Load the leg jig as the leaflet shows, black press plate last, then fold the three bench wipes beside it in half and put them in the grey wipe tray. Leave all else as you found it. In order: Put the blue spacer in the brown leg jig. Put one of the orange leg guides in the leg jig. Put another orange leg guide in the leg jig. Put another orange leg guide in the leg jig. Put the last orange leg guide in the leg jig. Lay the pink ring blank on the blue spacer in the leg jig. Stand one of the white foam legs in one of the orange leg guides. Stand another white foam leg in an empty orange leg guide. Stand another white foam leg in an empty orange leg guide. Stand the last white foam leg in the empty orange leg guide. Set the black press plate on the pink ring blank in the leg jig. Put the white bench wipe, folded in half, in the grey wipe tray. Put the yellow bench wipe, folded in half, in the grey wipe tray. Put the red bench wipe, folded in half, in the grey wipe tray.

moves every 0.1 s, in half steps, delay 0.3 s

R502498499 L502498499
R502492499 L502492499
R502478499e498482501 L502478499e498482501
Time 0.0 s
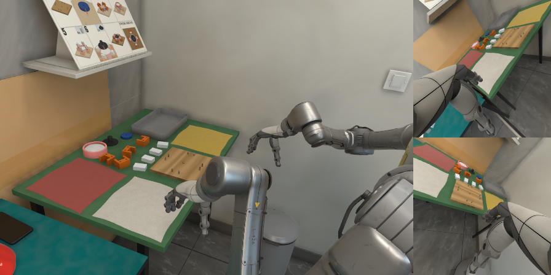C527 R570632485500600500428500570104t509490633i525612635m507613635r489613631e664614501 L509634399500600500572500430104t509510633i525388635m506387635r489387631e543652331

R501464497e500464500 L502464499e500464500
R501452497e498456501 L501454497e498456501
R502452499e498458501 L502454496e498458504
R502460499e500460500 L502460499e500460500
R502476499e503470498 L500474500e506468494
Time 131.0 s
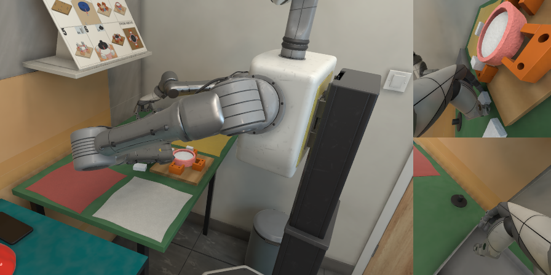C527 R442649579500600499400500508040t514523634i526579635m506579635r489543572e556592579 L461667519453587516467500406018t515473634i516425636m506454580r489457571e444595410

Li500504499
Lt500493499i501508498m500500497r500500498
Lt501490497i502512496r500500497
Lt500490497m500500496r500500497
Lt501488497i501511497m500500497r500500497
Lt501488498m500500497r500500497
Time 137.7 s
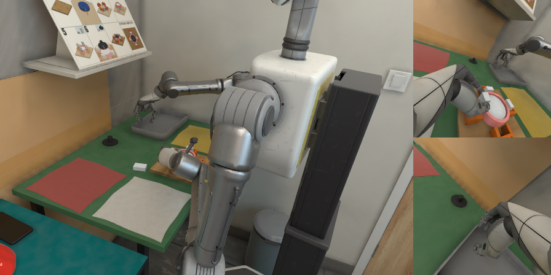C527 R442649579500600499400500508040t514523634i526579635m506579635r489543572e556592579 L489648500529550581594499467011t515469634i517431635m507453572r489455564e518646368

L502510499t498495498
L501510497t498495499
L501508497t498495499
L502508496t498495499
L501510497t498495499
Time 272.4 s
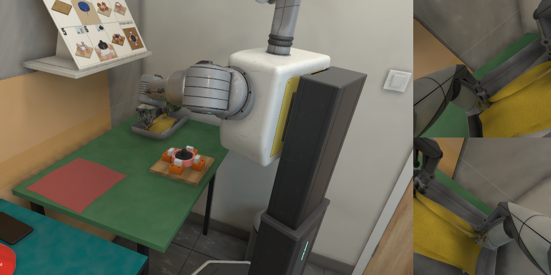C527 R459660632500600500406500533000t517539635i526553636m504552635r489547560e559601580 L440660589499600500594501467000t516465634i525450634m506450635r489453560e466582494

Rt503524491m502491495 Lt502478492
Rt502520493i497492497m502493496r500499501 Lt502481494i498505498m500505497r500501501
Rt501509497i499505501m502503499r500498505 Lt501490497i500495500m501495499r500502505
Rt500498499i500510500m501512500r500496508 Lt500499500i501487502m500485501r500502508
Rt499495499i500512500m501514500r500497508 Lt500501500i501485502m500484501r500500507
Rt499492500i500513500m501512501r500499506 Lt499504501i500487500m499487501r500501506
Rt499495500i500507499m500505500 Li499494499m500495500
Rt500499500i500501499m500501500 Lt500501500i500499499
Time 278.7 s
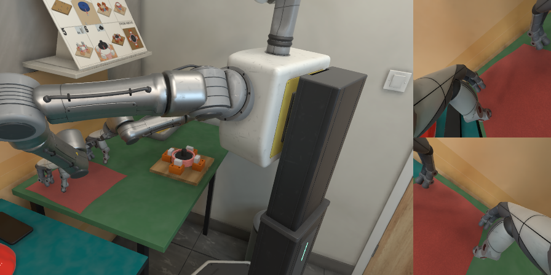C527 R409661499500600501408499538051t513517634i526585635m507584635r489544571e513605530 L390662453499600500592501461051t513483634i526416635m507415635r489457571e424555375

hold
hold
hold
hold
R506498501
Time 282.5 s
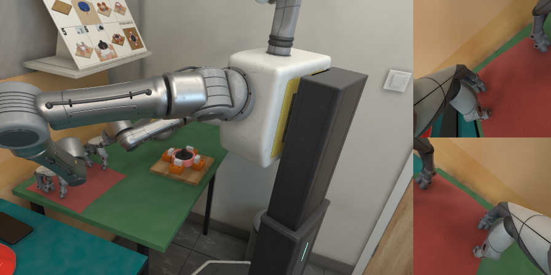C527 R409667497499600500407499538045t513518634i526574635m507584635r489544571e513605527 L389667452499600500592501461043t513481634i526425636m507417636r489457571e424559376

Rt500503499i500497499 Lt501494500
Rt501511498i499494498m500495499r500500499 Lt501493500
Rt502519497i498490497m500491498r500500497
Rt502523496i498488497m500490498 Lt501493499
Rt502520496m500493499r500500497 Lt501492499
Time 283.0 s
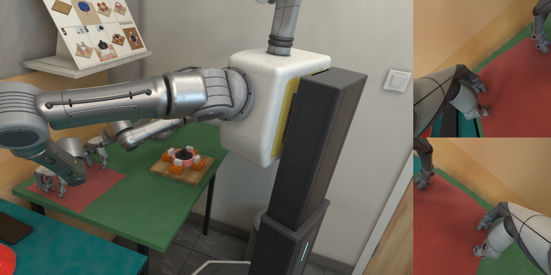C527 R409667498499600500408499538042t513519634i526571636m507584635r489544571e513605527 L389667452499600500592501462035t514475635i526429636m507418635r489457571e424559376

Rt501514496i500494498m500494499r500500497 Lt501493499i500501500m500502500
Rt500508498i500495499m500494499r500500497 Lt501485497i499505499m500506499r500500498
Rt499505499i500495499m500494499r500500497 Lt502478494i499509498m500510498r500500497
Rt499504500i499496500m500495500r500501497 Lt503475492i499509497m500510497r500500497
Rt498489505i501506503m500503503r500500506 Lt502481494i499507498m500507498r500500497
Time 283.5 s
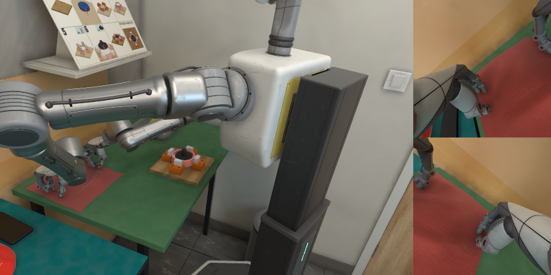C527 R409667498499600500408499538008t517542630i524558633m507573633r489544567e513605527 L390667452500600500592500461034t515473635i526429635m507418635r489457571e424558376

Rt498493504i501503503m500501503 Lt499493498r500500497
Rt499496503i501502502m500499502 Lt499497500m500503500r500500497
Rt500499502i501499501m500498501 Lt497515505i501495502m500497502r500500505
Rt500501502i501497501m500496501 Lt498511505i501498502m500499502
R503498501t500502501 L503498501t498507504i501499502m500501502
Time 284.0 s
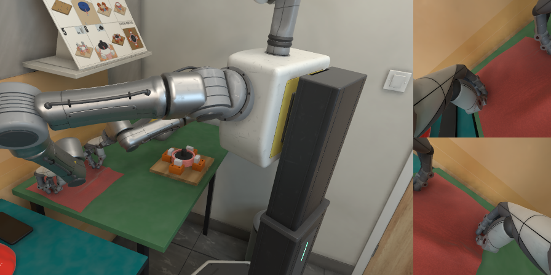C527 R409667498499600500408499538006t517541633i525557634m507568634r489543570e513605528 L389667452499600500592501461000t519450629i524438633m507429633r489456566e424559376

Rt501504500i500495499m500495500 Li501500501
Rt501505500m500494500 Lt500499501i501503501m500503501
Rt501506500m500494500 Lt500498501m500504501
Rt501507499m500494499 Lt500497500i500504500m500505500
Rt501507499m500493499 Lt501496500i500506500m500506500
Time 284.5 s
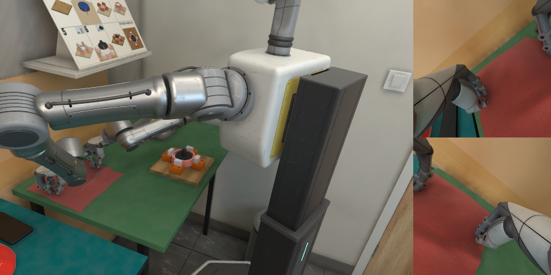C527 R409667498499600500408499538002t517542635i526555636m507566636r489544571e513605528 L389667452499600500592501461008t517458633i525438635m507430635r489457571e424559376

Rm500494499 Lt501495500i500506500m500501499
Rt501504499m500495500 Li500506499
Ri499498500m500495500 L504504499t501495500i499506498
Rt501508497m500499499 L503502501t500496499i498504499m500503500
R501494502501500502500t501505498i499500500m500502499 L503496501t500499499i499501500
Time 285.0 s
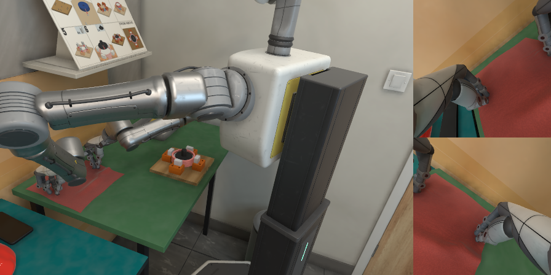C527 R409666497499600500408499538000t517544636i527554635m507556635r489544571e513605528 L389667452499600500592501461001t518455635i526443636m507432636r489456571e424559376

R501486502i499500500m500501500e493486507 L503488501501500502500t500502499i499499500m500507500
R497482502t500499499i500504500m500503500e487476509 L498482501t499507500i499497499m500503500
R494482506t499495499i499502498m500506500e485476503 L496482501t498510500i500493500m500498500
R496488505t499492499i501509500m500509500e491486497 L498488501t498511500i500487500m500493500
Rt498490500i500508499m500511500e494492494 Lt498511499i500486500m500490500
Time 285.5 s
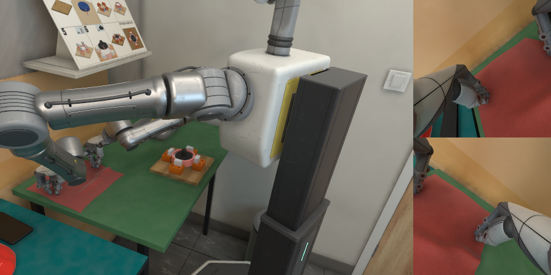C527 R408666498499600500408499538000t517545635i526555636m507555635r489544571e512604529 L389666452499600501592501461000t518455635i526444636m507436635r489456571e424558375

Rt498489500i500515500m500511500 Lt498511499i500487499m500489500
Rt498489500i500514500m500511500 Lt498511499i500488499m500489500
Rt498489499i500514500m500511500 Lt498511500i500488500m500489500
Rt498489499i500512500m500511500 Lt498511500i500489500m500489500
Rt498489500i500511500m500511500 Lt498511500i500489500m500489500
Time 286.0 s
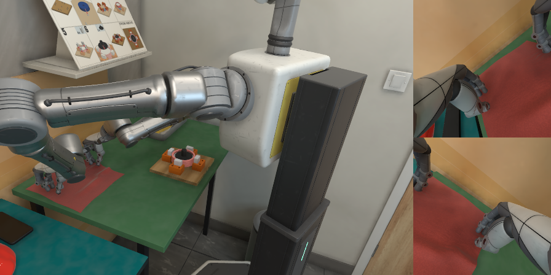C527 R407663498499600500408499538016t516533634i526564635m507568635r489544571e511601530 L389664452498600501592502461026t515470634i526429636m507428635r489456571e424557375

Rt498489500i500511500m500511500 Lt498511500i500489500m500489500
Rt498489500i500511500m500511500 Lt498510500i500491500m500491500
Rt498490500i500510500m500510500 Lt499506500m500495500
hold
R504502499 L503500501
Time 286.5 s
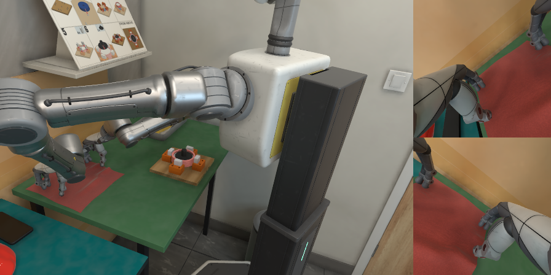C527 R407664498499600500408499538053t513516634i526585635m507585635r489544571e511601530 L389664452498600501592502461061t512487634i526410635m507410635r489456571e424557375

R503510501 L503510501
R503518501 L502518499
R502520499 L502520499
R503518501 L503518501
R504514499t500501500 L503516501
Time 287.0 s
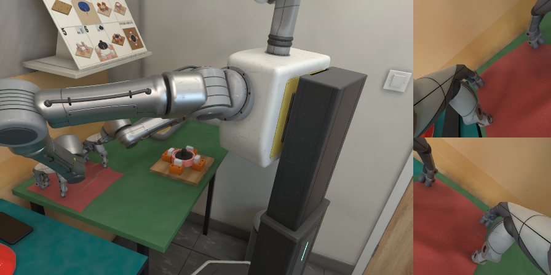C527 R407665499499600500408499538072t511506634i526595635m507595635r489544571e511601529 L389665452498600501592502461072t511493634i526405635m507405635r489456571e424558375

R503512501 L503512501m500499500
R501510502 L503508501
R501508502
R503508501m500500501 L504506499
Rt500501500 Lm500498501
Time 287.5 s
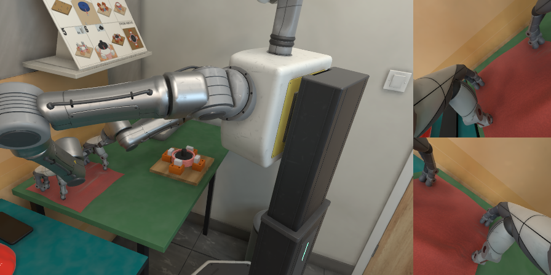C527 R407667498499600500407499538072t511507634i526595635m507596635r489544571e511602527 L388667452499600500592501461072t511494634i526405635m507405635r489456571e424559376

R504506499t500502500 Lt500499500
Lt500499500
R503506501
hold
Rt500502501 Lt500499500m500498501
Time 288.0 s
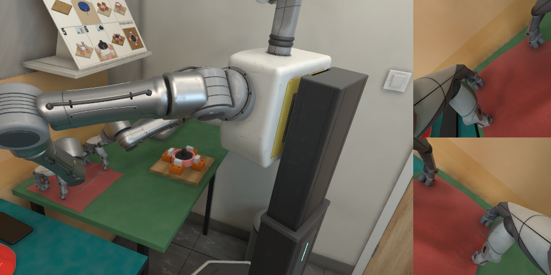C527 R407667498499600501407499538073t511506634i526595635m507595635r489544571e511602528 L388667452499600500592501461072t511494634i526405635m507405635r489456571e424559376

hold
Rt501504500i500497500m500498500 Lt501496500i500503500m500502500
Rt501507500i500493500m500494500 Lt501493500i500506500m500506500
Rt502510500i500490500m500491500 Lt502490500i500509500m500509500
Rt502512500i500489500m500488500 Lt502487500i500511500m500512500
Rt500501500i500489500m500501500 Lt500498500i500511500m501500500
Ri500489500 Li500511500m500498500
Rt500504500i500501500m500498500 Lt500497500i499500500m500502500
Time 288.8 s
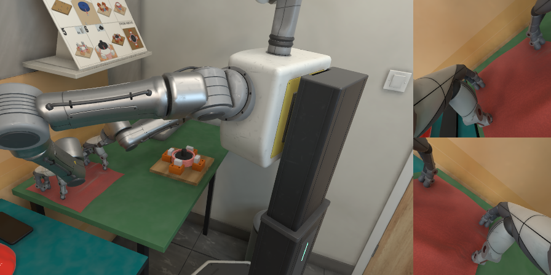C527 R407667498499600501407499538067t511507634i526587635m507593635r489544571e511602528 L388667453498600501592502461065t512491634i526413635m507407635r489456571e424560376

Rt501517499i499497499m500490499r500500498 Lt501484499i499504499m500509499r500500498
Rt502530497i499492498m499485498r500500497 Lt502471496i499510497m500515497r500500497
Rt503536494i499487497m499482496r500500497 Lt503465494i499514497m500518497r500500497
Rt503535493i499488497m500486497r500500497 Lt503465493i499512497m499513497r500500497
Rt502526493i499488498m500488498r500500497 Lt501479494i499512498m499511498r500500497
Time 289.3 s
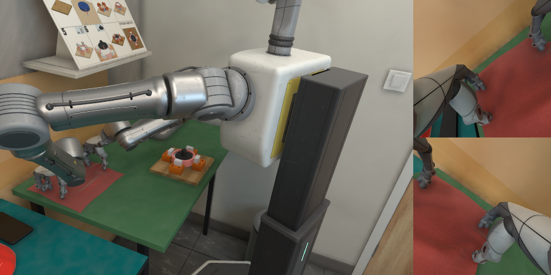C527 R407667498499600500407499538057t512509634i525577635m507587635r489544570e511602528 L388667452498600501592502461055t512488634i525422635m507412635r489456570e424560376

Rt498487504i501507503m500506504r500500504 Lt499489496i499511498m500510498r500500497
Rt497484506i501510503m500505504 Lt499494498i499510498m500508499r500500497
Rt497489504i501506502m500503502r500500504 Lt498498501i499508499m500505500r500499497
Rt500505500i500498500m500496500r500500499 Lt497504503i500504500m500500502r500499497
Rt500510498i499493499m500494499r500500497 Lt497507504i500503501m500498503r500499497
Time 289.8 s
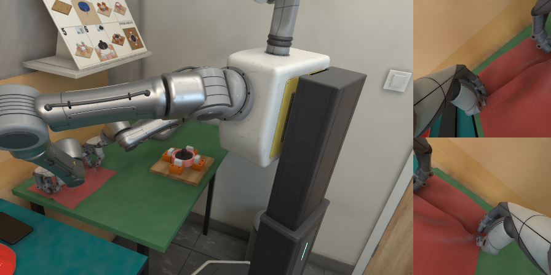C527 R407667498499600500408499538014t517538631i524565633m506571633r489543569e511602528 L388668453498600501592502461000t519450626i524439632m506434631r489456565e424560376

Rt500512497i499492498m500493498r500500497 L502500499t497509504i501502501r500499498
Rt501514496i500493499m500493498r500500497 L503494501499500498500t498508503i501501501m500498502r500499499
Rt500512496i500495499r500500497e494494499 L503488501t498506502
R501504502t500510496i500496499m500496499r500500497 L504480502t498508502i501494501m501495501r500500503
Rt500509497i500496499m500496499r500500497 L507476503t498512502i501485502m501490501r500502507
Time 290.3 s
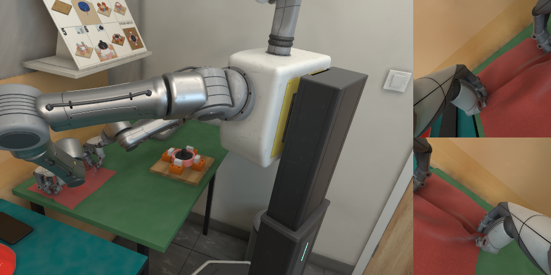C527 R407667498499600500408499538008t517540632i524563633m506566633r489544568e511602528 L388667452498600501592502462004t517458631i525441634m506435633r489455561e424560376

Rt500509497r500501497 L508482505t498514501i500482501m500488501r500503508
Rt500510497i499496499m500496499r500501497 L507490503i500487500r500501507
Rt500510497i499495499m500495499r500501497
Rt500510497r500501498 Lm500499500
Rt500511497 Li500499500
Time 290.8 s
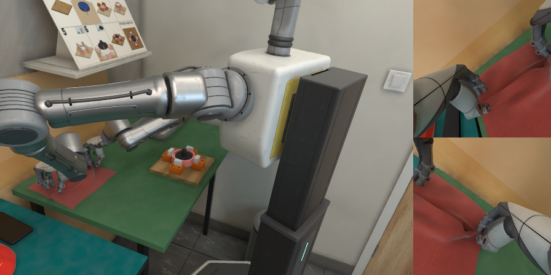C527 R407667498498600500408498538003t518544631i525561633m507564633r489544563e511601528 L389663453499600501592501462033t515474634i526425636m507423635r489457568e424557375

Rt500511496i499494499m499494498r500502499
Rt500512496
Rt500512496i499493498
R504506499500502500500t501513496m500493498
Rt501513495
Rt501513495i499493498
Rt501513495m500492497 L503502501
